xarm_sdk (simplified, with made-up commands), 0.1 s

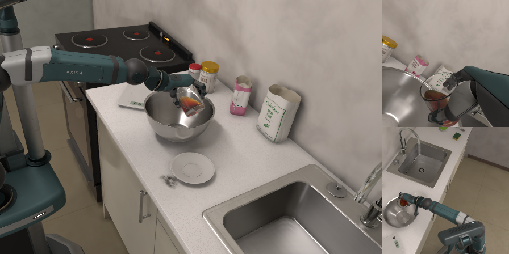R 194 627 194, 6 44 -89, 27 86 44, 67, tips 17 7 126, 21 90 127, 4 90 126. Camera 919 13 797, -60 53 -60, 59 80 11
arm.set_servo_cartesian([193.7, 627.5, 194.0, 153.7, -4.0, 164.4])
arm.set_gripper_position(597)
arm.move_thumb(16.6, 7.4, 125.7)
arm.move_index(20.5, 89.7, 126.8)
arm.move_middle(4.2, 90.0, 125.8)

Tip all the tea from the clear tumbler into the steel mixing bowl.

arm.set_servo_cartesian([189.9, 627.4, 189.1, 153.9, 2.6, 168.3])
arm.set_gripper_position(466)
arm.move_thumb(17.9, 39.5, 121.7)
arm.move_index(20.0, 69.6, 126.5)
arm.move_middle(4.0, 83.4, 125.1)
